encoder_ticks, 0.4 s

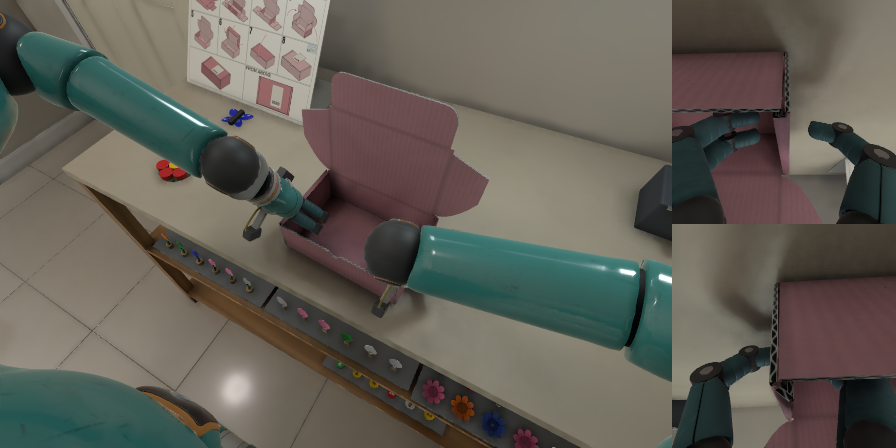R joints 110 58 -93 122 56 -75 11, 506 -111 776, 43 -2 -90, 6 100 0, 7, tips 0 -11 126, 12 14 129, -12 13 131. L joints 116 63 -97 124 59 -66 -1, 515 115 800, 44 -6 -90, 14 99 1, 48, tips 0 33 130, 12 -32 131, -12 -32 131. Torso joints 374. Base. Camera 206 -155 1320, 49 31 -81, 48 -87 -4
3305,2703,991,3439,2685,1198,2177,7,0,-11,126,12,14,129,-12,13,131,3372,2760,946,3454,2721,1294,2033,48,0,33,130,12,-32,131,-12,-32,131,374,0,0,2048

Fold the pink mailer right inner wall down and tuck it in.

3305,2704,991,3439,2684,1199,2177,0,0,-2,123,12,7,126,-12,-2,121,3444,2824,1012,3456,2898,1337,1952,48,0,33,130,12,-32,130,-12,-32,131,373,0,0,2048
